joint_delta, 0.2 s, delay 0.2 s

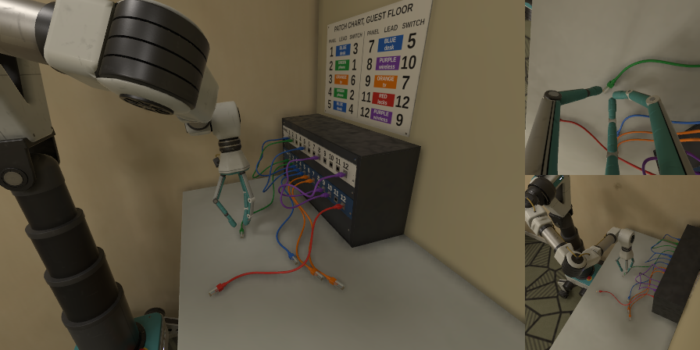R joints 75 27 -110 109 65 -83 90, 483 -86 863, 4 -21 -98, 100 -2 5, 15, tips 0 -29 199, 6 3 200, -6 3 200. Torso joints 489. Base. Camera 395 -685 1262, 22 89 -40, 96 -27 -6

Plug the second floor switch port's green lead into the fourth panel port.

R485492489485475519478499t500500500i500500500m500500500 B500500500
